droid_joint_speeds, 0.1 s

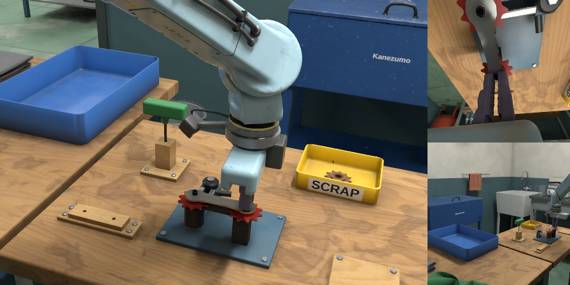R joints 30 37 -6 88 -13 64 31, 525 -314 887, 0 0 -100, 100 6 0, 6. Torso joints 423. Camera -14 -439 1272, 83 27 -48, 33 -94 4

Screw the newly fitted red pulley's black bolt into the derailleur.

[-0.38, 0.05, -0.62, 0.00, 0.44, 0.06, 1.85, 1.00, 0.000]
